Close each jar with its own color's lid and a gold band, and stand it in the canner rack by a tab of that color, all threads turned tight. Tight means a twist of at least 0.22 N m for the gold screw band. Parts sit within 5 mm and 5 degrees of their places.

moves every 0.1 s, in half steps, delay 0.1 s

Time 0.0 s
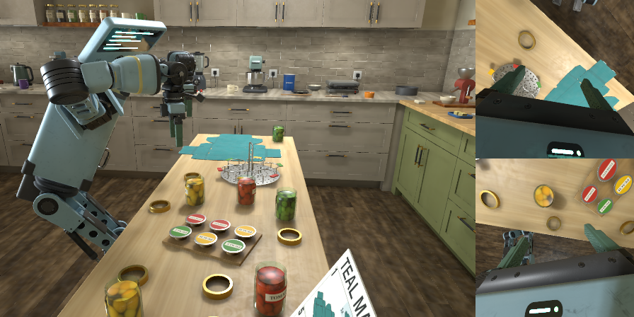C518 R452574521501600500533500406110e392522472 L446571621501600500466500594110e409530688

hold
B501499499
B503495495
B507490489
B510486484
B513481479
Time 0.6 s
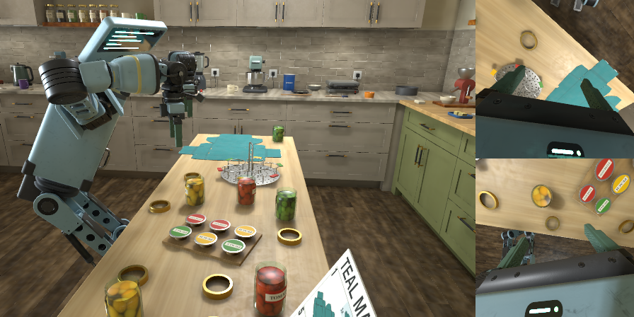C518 R452573518501600500532499405110e392522470 L448571618501600500468501595110e413530685

B516477474
B518474470
B520471467
B522468464
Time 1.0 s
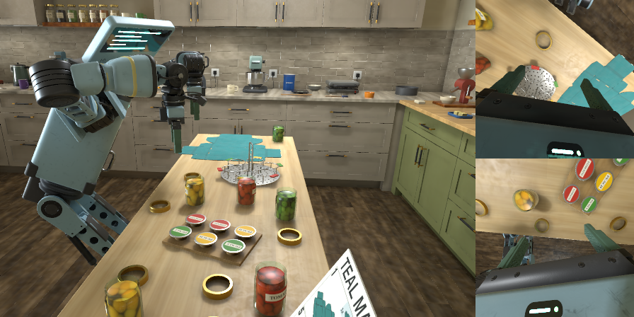C518 R455573502501600500524499403110e391522459 L458571602501600500475501597110e428530672

B524465461
B525463460
B525462459
B525462458
